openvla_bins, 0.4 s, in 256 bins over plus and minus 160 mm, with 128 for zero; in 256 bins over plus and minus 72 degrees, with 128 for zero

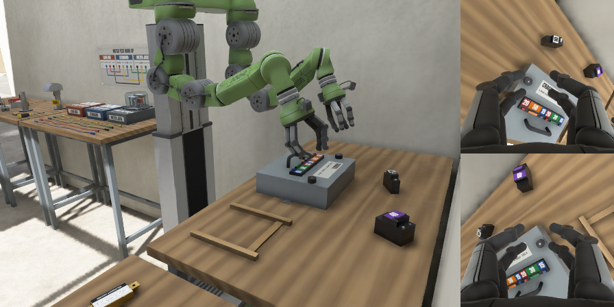R 231 -9 931, 43 90 6, -87 43 -24, 39, tips 19 -27 146, 18 28 147, -18 28 147, -18 -27 147. L 397 -98 1169, 32 95 -7, -2 -6 -100, 39, tips 18 28 147, 18 -28 146, -18 -27 147, -18 28 147. Base. Camera 485, -4 -95 -32

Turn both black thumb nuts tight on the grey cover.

128 127 127 128 128 127 79 128 128 128 128 128 128 128 128 128 128 127 128 128 127 128 128 128 128 80 128 128 128 128 128 128 128 128 128 128 128 128 128 128 128
